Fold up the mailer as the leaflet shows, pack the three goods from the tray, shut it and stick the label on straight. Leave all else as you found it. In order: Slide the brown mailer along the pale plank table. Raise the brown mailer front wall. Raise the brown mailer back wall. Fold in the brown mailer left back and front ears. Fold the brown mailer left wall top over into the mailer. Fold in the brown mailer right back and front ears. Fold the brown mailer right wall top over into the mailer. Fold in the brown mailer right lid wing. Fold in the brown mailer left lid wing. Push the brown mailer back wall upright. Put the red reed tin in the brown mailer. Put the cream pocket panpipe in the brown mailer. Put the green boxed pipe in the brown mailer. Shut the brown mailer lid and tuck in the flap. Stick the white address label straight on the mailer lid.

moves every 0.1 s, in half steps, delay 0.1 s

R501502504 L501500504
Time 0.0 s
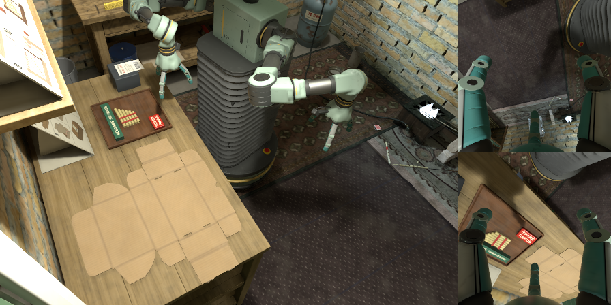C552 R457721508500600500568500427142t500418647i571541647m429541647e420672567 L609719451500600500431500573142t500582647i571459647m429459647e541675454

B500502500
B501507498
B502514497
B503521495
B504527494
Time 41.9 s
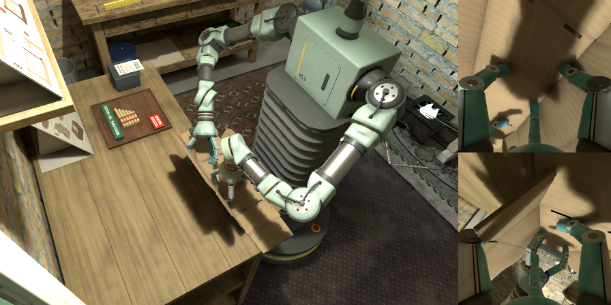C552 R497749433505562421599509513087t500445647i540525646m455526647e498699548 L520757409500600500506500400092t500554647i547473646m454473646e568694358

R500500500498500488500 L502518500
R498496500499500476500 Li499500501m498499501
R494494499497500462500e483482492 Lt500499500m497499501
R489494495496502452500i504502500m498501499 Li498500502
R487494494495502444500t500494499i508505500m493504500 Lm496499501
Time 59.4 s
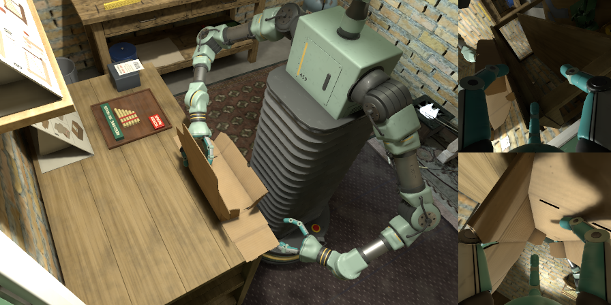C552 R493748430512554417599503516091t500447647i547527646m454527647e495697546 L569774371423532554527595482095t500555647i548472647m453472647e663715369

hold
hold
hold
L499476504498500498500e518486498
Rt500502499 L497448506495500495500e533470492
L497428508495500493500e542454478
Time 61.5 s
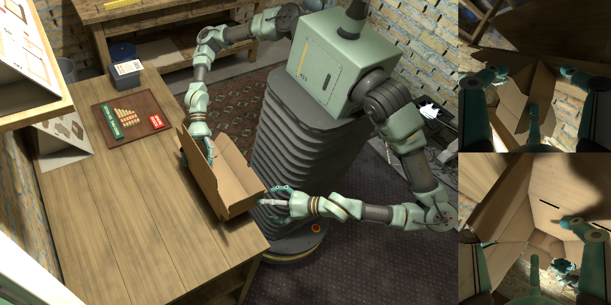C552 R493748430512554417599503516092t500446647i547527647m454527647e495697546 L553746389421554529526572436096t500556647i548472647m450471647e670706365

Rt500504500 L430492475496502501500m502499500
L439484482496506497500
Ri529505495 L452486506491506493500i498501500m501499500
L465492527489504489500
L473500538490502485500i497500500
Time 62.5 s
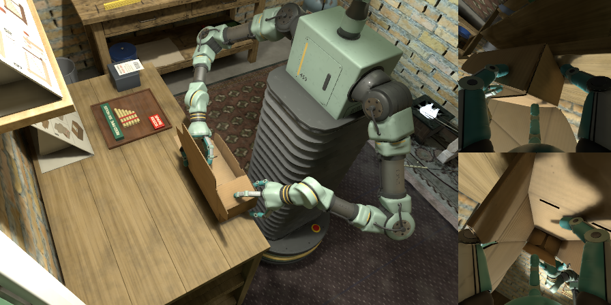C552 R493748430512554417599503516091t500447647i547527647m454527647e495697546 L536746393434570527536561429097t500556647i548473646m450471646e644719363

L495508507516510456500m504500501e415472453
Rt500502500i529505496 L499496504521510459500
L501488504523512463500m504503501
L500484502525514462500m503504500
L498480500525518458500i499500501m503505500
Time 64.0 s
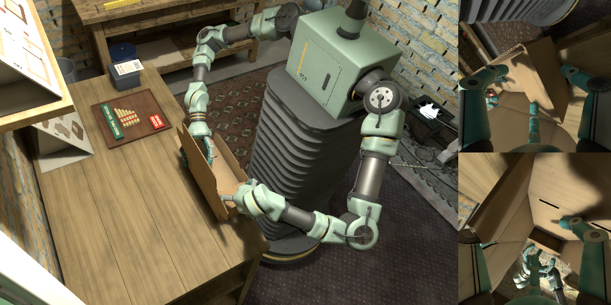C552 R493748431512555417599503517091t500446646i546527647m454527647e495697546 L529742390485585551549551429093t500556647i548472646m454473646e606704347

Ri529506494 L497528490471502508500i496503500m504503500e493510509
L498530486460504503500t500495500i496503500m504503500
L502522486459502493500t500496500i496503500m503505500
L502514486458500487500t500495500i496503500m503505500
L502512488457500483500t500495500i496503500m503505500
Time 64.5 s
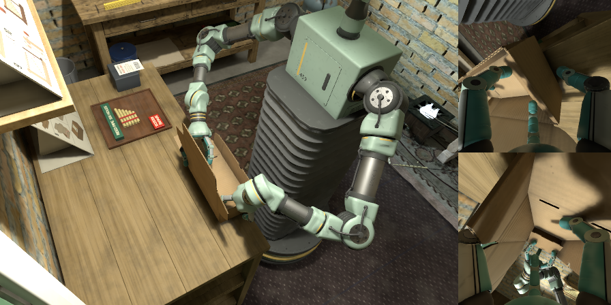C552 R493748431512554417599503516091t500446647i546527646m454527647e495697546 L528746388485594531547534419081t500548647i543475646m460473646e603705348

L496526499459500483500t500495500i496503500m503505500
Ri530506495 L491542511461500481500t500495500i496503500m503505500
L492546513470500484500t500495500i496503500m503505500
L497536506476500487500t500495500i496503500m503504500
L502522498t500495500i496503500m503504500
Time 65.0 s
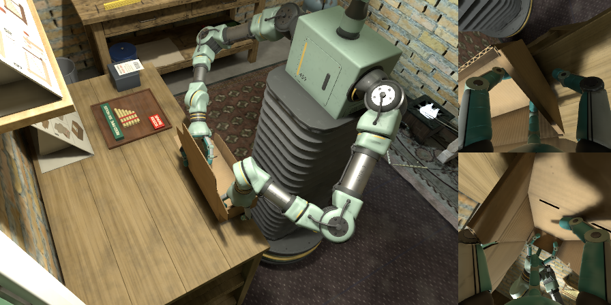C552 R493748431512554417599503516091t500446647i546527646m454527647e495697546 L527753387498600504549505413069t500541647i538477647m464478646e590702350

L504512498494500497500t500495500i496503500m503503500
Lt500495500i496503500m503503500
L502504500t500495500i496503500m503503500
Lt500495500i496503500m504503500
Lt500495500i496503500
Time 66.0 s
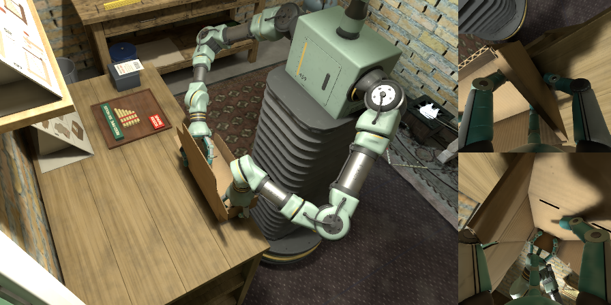C552 R493748431512554417599503516091t500447646i546527646m454527647e496697546 L527754387500600500549500413052t500525647i532480647m467480647e588702351

Lt500495500i494504499
Lt500495500i494505499
Rt500501501 Lt500500499
hold
Li494506499
Rt500502500
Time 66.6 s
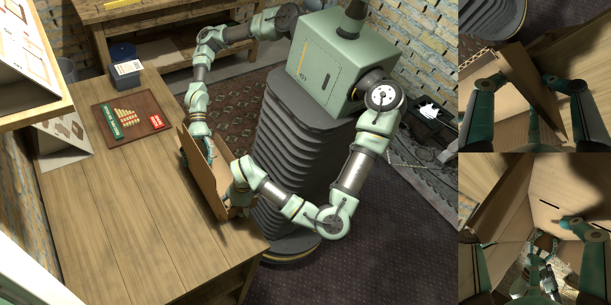C552 R493748431512554417599503516092t500446647i546527646m454527647e495697546 L528754387500600500549500413048t500522646i530480648m466480647e588702351

Lt500501500
hold
Li494506499
Rt500503500
hold
Li494506499
hold
Ri531506495 Li494507499
Li493507498
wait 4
Lt500497499i494507497m505503499
Lt500488495i482514491m517510494
Lt500480490i471520483m528516488
Lt500477488i470522481m528518486
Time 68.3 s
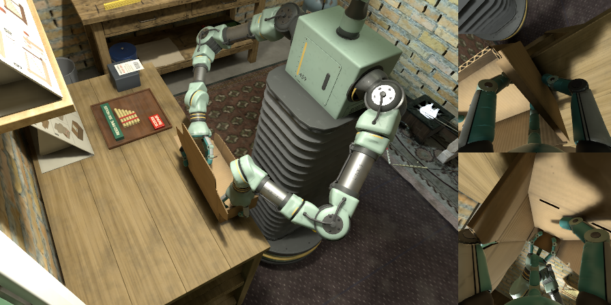C552 R493748430512554417599503516091t500446647i547527647m454527647e495697546 L528755388500600500549500413041t500521646i524482647m470481646e588702352

Lt500477488i477520484m521516489
Lt500477488i485516489m513512493
Lt500479489i490511493m508507496
Lt500480490i490510494
Lt500479489i489511492m509507495
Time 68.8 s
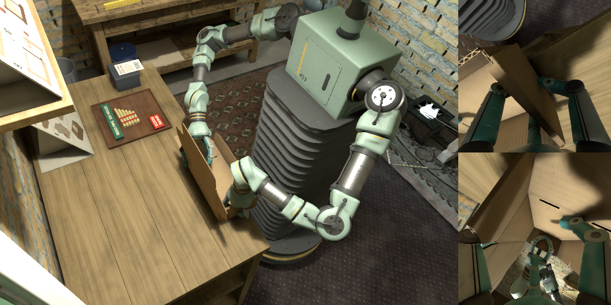C552 R493748430512555417599503516091t500446647i547527647m454527647e495697546 L528755386500600500550500413005t500514644i503494638m491494638e588702351

Ri530506495
Li489511491
Lm510507494
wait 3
Lt500484492i492508494m507505496
Lt500495498i497502498m502501499
Lt500501500i501500500m499500500
Lt500502500i502499500m498499500
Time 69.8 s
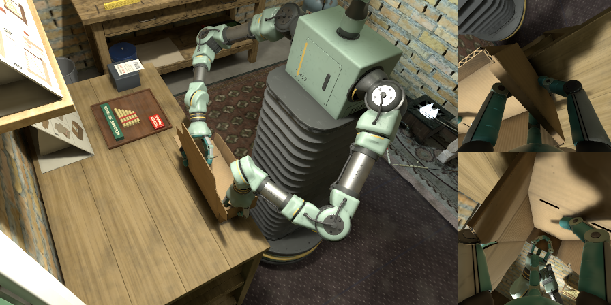C552 R493748431512554417599503516091t500446647i547527647m454527647e495697546 L528755386500600500549499413006t500515646i503494639m491494640e588702351

Lt500503499i503498500m497498500
Lt500504499i505497501m496498501
Lt500507500i510496504m493496504
Rt500502500 Lt500508501i512496506m493497505
Lt500504501i511497505m494497504
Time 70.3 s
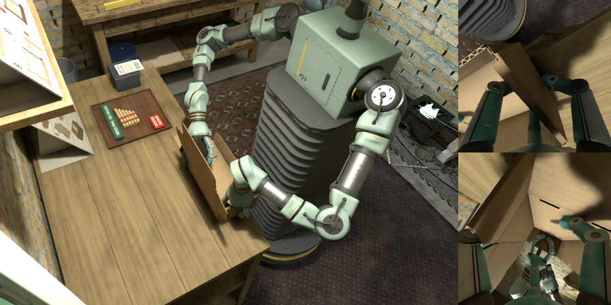C552 R493748431512554417599503516091t500446647i547527647m454527647e495697546 L528755387500600500549500413021t500523646i511490642m485490642e588702351

Li508498503m495498503
Li505498502
L502502500
Li502499501
L504500498
L504492498i501500500
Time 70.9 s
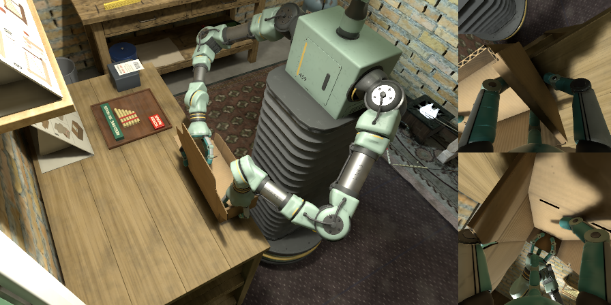C552 R493748431512554417599503516091t500446647i547527647m454527647e495697546 L528755387500600500549500413034t500526647i521487647m479488646e588702351

L503468496
L503442494e485458478
L505418491e480438468
L507410489e481430466
L512424480
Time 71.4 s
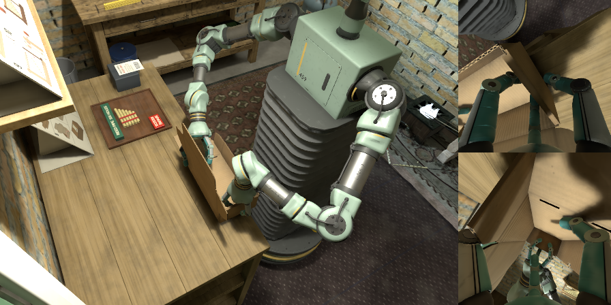C552 R493748431512554417599503516091t500446647i547527647m454527647e495697546 L528746386500600500549500413035t500526647i522487647m479488646e587696348

L515448476
L512484480
L507508489m499500500
L504522498
L502524500
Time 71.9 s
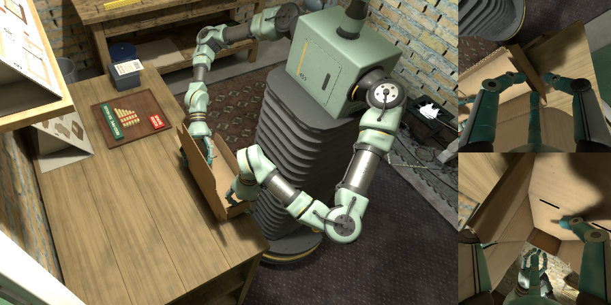C552 R493748431512554417599503516091t500446647i547527647m454527647e495697546 L530736382500600500549500413035t500526647i522487647m478487646e588689343

L500520500
L502520500
L502520498
Lm500498501
Li500498502m500498502
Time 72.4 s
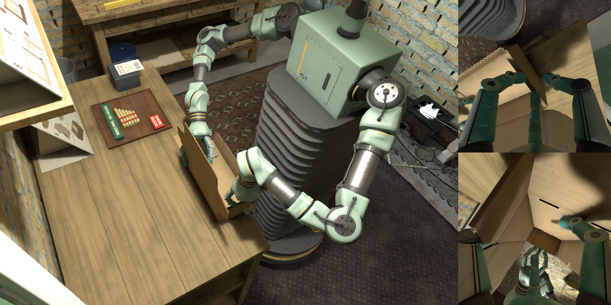C552 R493748431512554417599503516091t500447647i547526647m454527647e495697546 L530738382499600501549501413035t500526647i522488645m478488646e588690344

Li500498502
Lm499498502
hold
Rt500501501 Lm498497502
Lt500499500i500498502m499498502
R501514508500502500500t500500501 L500506500t500495500i496501501m503501501
R498502514500504500500t500500499 L496486502498502498500m503502501
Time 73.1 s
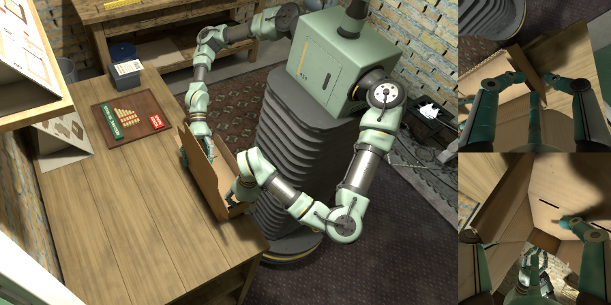C552 R493748431512554417599503516091t500447647i547526647m454527647e495697546 L530737382499600501549501413034t500525647i523488646m479488646e589690344

R489494526i530507494 L480476531506504503500t500495500i495502500m504502500
R481492539i526507494 L455474574520502512500t500495500i495503500m505503500e459508526
R469496554518492498500t500502500i501500499m504498500 L443502604528502516500t500495500i495503500m505503500e462550549
R460500568543474488500t500506500i487495500m509495499 L442546608530500516500t500495500i495503500m505503500
R457496570556468485500t500508500i481492501m512493499 L449586589526500515500t500495500i495503500m505503500
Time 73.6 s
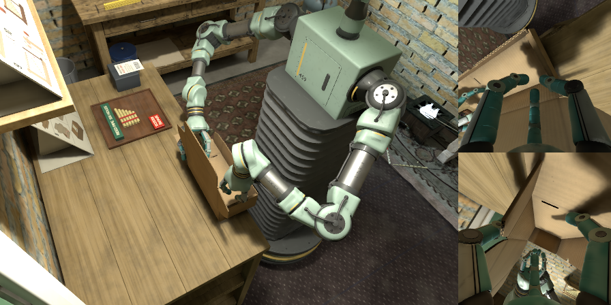C552 R489746437513558420599501517095t500448646i556529646m455526647e495693550 L522735394494599512547514413019t500517647i516491647m485491647e583692347

R468490561551476491500t500497500i493499500m496502500 L462610565520500512500t500495500i495503500m505503500
R482492549536490501500 L477610541t500495500i495503500m505503500
R494498529521498505500 L490588519t500495500i495503499m506503499e516558548
R500500514i502501500 L499560508t500495500i494503499m506503499
L502540502t500495500i495503500m505503500
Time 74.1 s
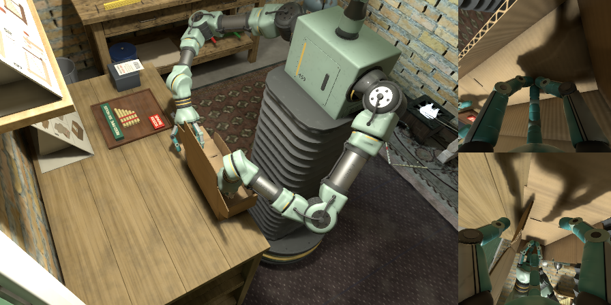C552 R484746448524578442596491528090t500447646i546527646m454526647e488681548 L515755406488597523546526415003t500509647i509495647m492495647e584710361

L502528500t500496500i496503500
Lt500496498i493505496m508505495
Lt500487492i481512486m519513486
Lt500479486i472518476m529518475
Lt500477485i470519474m530519473
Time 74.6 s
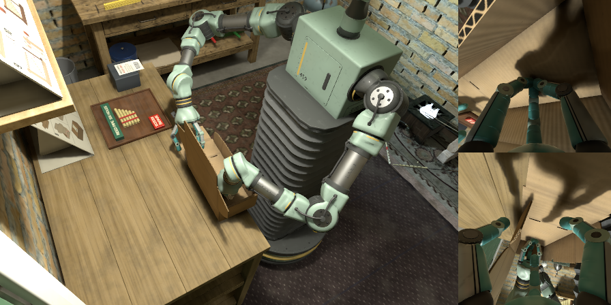C552 R484745449524578442596491528092t500446646i547527646m454527647e488681548 L515757406487597523546526415000t500504645i506495647m495495647e585713363

hold
hold
R499500506
R498502512500498502500
R513504523501492508500
R532508528502484516500
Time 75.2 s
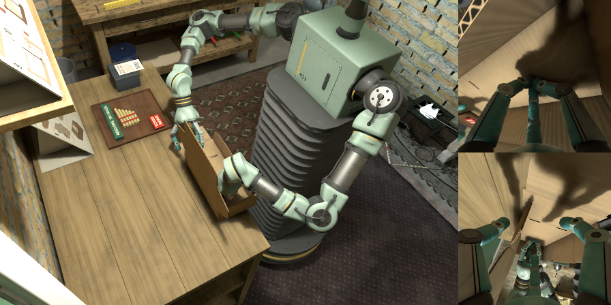C552 R484745450524578442596492528092t500446646i547527646m454527647e488681548 L515757406487596523546526415000t500504645i506495646m495495647e585713364

R546510524505480520500
R550508512505480520500
R550506494504484516500
R549506475504488512500
R550504453503492508500
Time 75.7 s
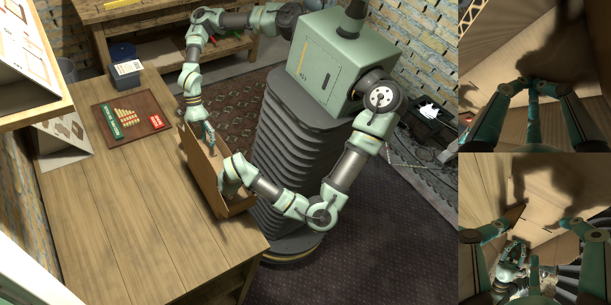C552 R492747453520582447592503540092t500445646i547527646m454527647e489679551 L515757406487597523546526415000t500504645i506495646m495495647e585713363

R548504435
R545502424500502502500
R538502420498508500500
R527502428498512498500
R513500442500512498500
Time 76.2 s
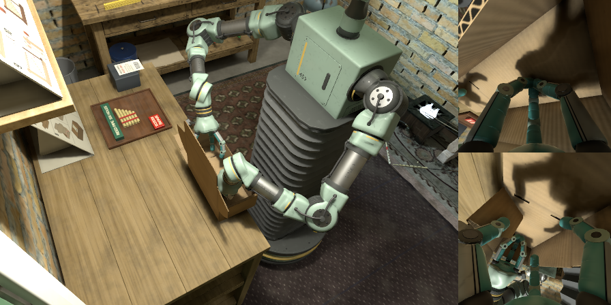C552 R502747440518583448592505540091t500447646i547527646m454527647e486685540 L515757406487596523546526415000t500504645i506495646m495495647e585713363

R501500464500510498500
R496502486
R482502535500496500500
R466504583500488502500t500499501
R449502622502488500500e513440601
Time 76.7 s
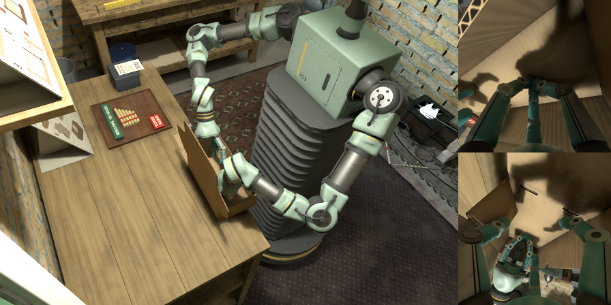C552 R501747437517583447593504536091t500447646i547527646m454527647e486688535 L515757406487596523546527415000t500504645i506495646m495495647e585713364

R445498634504496498500
R465484618507512489500
R494468590510530481500t500500499
R524474561513544472500
R541492537514554468500
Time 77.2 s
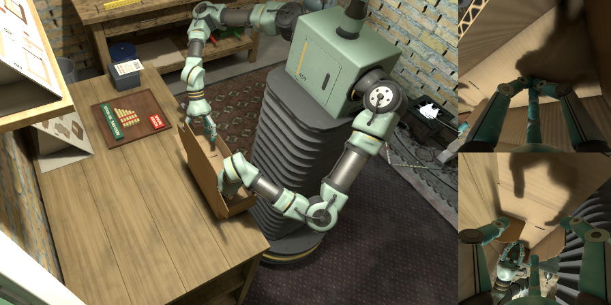C552 R494744461519584449595496530092t500446647i547527646m454527647e491677556 L515757406487597523546526415000t500504645i506495646m495495647e585713363

R542508499514554468500
R532512464512552468500
R499510450509542475500
R466508452507534479500
R450508460506528483500
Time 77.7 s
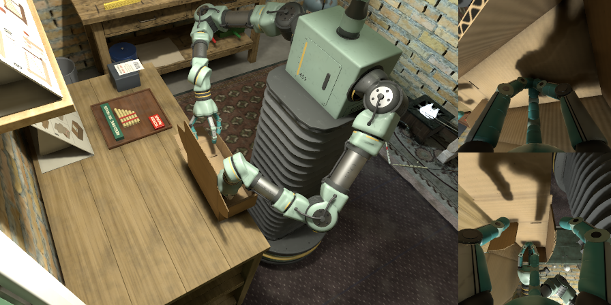C552 R498744458519584450596474493092t500446646i547527646m454527647e492679557 L515757406487596523546526415000t500504645i506495646m495495647e585713363

R452506460506526485500e478504458
R468506454504524487500
R485506446505522489500i498500500
R504506439505518489500i497500500
R520504435503514492500
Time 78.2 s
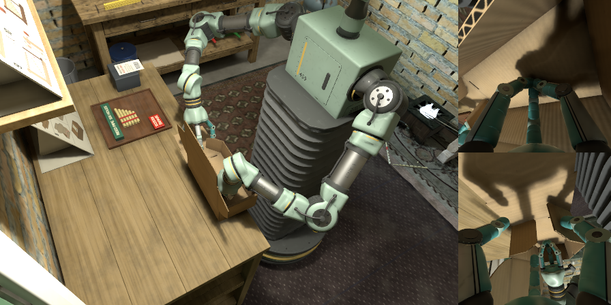C552 R491745449519584450590464474093t500446646i549526646m454527647e488682548 L515757406487597523546526415000t500504645i506495646m495495647e585713363

R536504433i496501501
R546504434
R545504444i497503501
R535502457
R523502475i499504500
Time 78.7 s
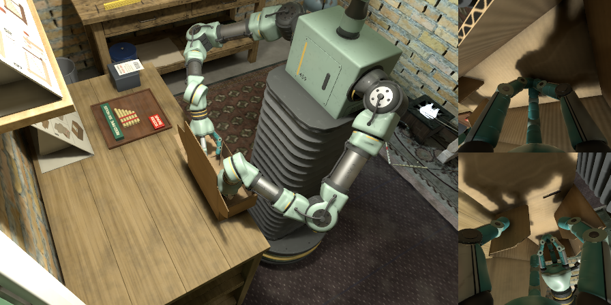C552 R498746436519584450588462470091t500445646i545525647m454527647e486688535 L515757406487596523546526415000t500504645i506495646m495495647e585713363

R513502492
R486502532t500501500i501503499
R459502574500498502500i502502499
R446498612497488508500i503502499e513448601
R452496625494474515500i503501500
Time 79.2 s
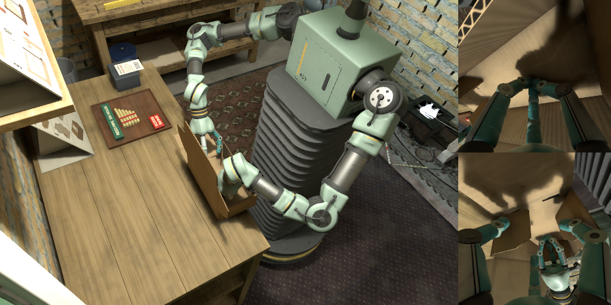C552 R496746441519585450588463470091t500446646i544528646m454527647e487688537 L515757406487596523546527415000t500504645i506495646m495495647e585713364

R468494595494476515500i502499500
R484498550i501498500
hold
R500502502500498500500
hold
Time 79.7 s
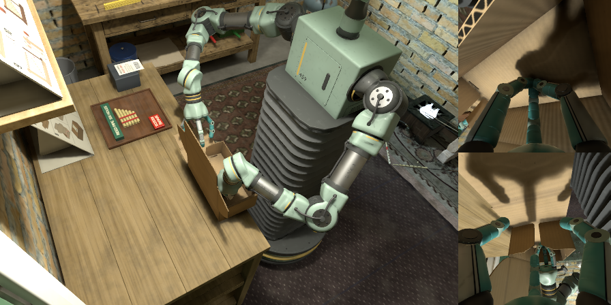C552 R490745455519584450593469482092t500446646i547527646m454527647e490680552 L515757406487596523546526415000t500504645i506495646m495495647e585713363

hold
hold
R514504518496514488500t500499500i501500500m499501500
R527504537491530475500
R540506557485544462500m499501500
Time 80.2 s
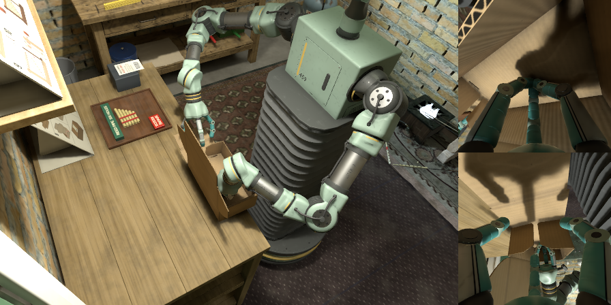C552 R491745457520583448591465479093t500446646i547527646m453527647e490680553 L515757406487596523546526415000t500504645i506495646m495495647e585713363

R545508567480552456500
R549510570480556452500
R551512570479556450500
R551512566480552454500
R549514564483546460500
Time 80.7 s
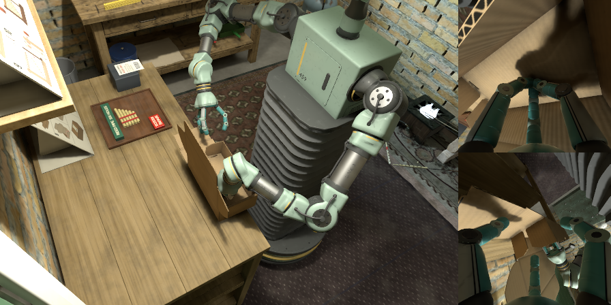C552 R501746471522567429561434456094t500445646i547527646m453528647e503677572 L515757406487597523546526415000t500504645i506495646m495495647e585713363

R544516561485542464500
R541522555486538468500
R537526550488536469500
R534528544488534471500
R527540541486534470500e556524527
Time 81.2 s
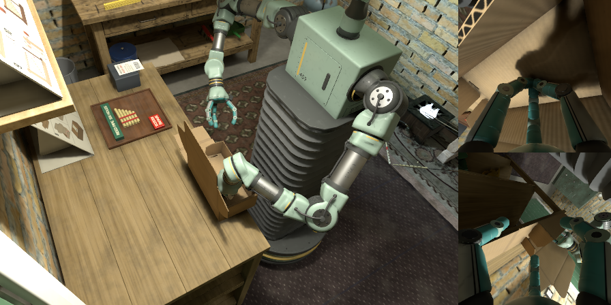C552 R510749483514554417528418451094t500445646i547527646m453528647e514674583 L515757406487596523546526415000t500504645i506495646m495495647e585713363

R523558537480534468500e567550521
R512590529477528475500
R503620522474518485500
R491616505477508495500
R478590489482502498500
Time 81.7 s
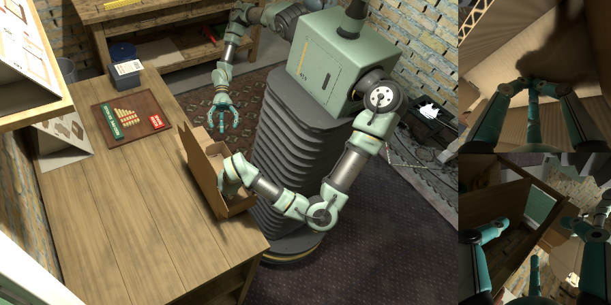C552 R513766489506539408503408461094t500445646i547527646m453528647e528688585 L515757406487596523546526415000t500504645i506495646m495495647e585713363

R462550475488500500500
R453522468
R458506473
hold
R491502495
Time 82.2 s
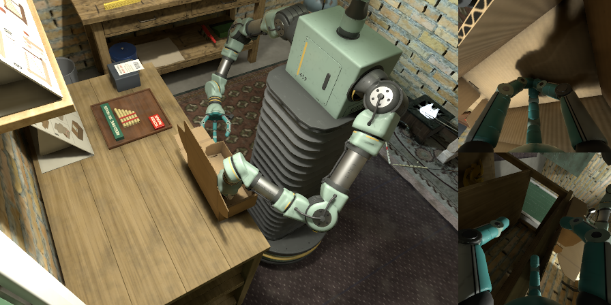C552 R505774484506532405502405468094t500445646i547527646m453528647e529703576 L515757406487596523546526415000t500504645i506495646m495495647e585713363

hold
hold
R503476496504500499500
R503448494506500501500
R505428493508500501500
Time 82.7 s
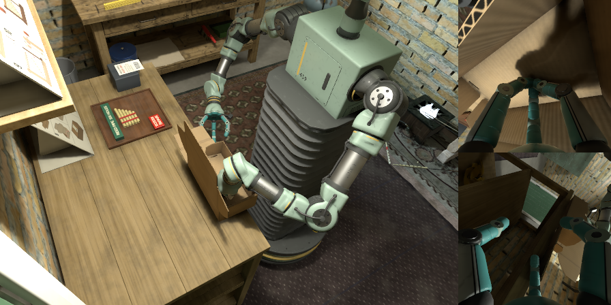C552 R504772484506533406502406467094t500445646i547527646m453528647e528702576 L515757406487596523546526415000t500504645i506495646m495495647e585713363

R507424491508500501500
R510422483510498503500m499500500
R511422474511498507500
R512422468511498509500
R514426466509498511500
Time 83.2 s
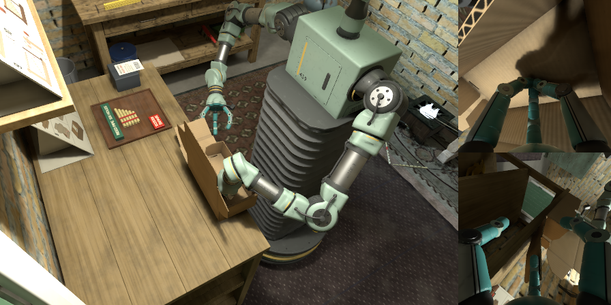C552 R506755481506540409504408460094t500445646i547527646m452526647e523688583 L515757406487597523546526415000t500504645i506495646m495495647e585713363

R513438462511496519500m500502500
R513454458512496527500
R512464454513496535500m500503500
R512468454511498537500m500503500
R517482445514502545500
